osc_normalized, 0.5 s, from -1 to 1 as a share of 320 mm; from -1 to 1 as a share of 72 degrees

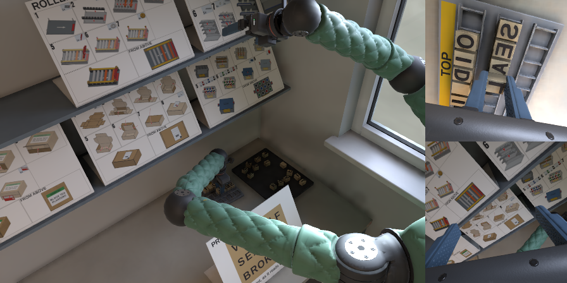R 586 439 946, 69 52 -51, 29 -84 -46, 110. L 823 500 45, 1 0 -100, -91 -42 0, 25. Base. Camera -372 644 1442, 74 -8 -67, -15 -99 -5

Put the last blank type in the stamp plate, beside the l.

[0.014, 0.005, -0.006, 0.000, 0.000, 0.000, -1.00, 0.006, 0.001, -0.009, -0.001, 0.002, 0.000, 0.34, 0.000, 0.000, 0.000]
